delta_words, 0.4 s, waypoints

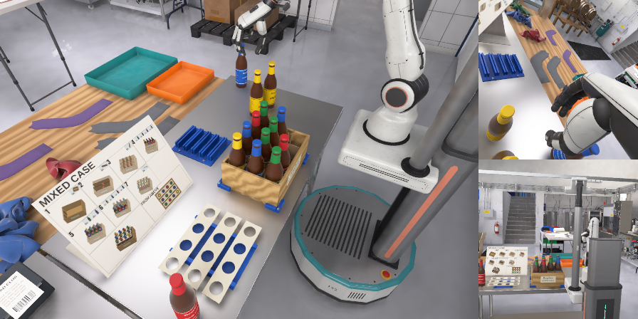R 48 586 1245, 1 100 -1, -99 0 -12, 41, tips 21 35 176, 34 97 178, 9 97 177, -14 57 94, -31 55 85. Base. Camera 859, 0 71 70, 100 0 0

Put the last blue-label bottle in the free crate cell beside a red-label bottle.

R left 32 down 2 away 162 tipaway 1 cw 3 close 1t500500500i500499500m500500500r500500499l500500500 B500500500
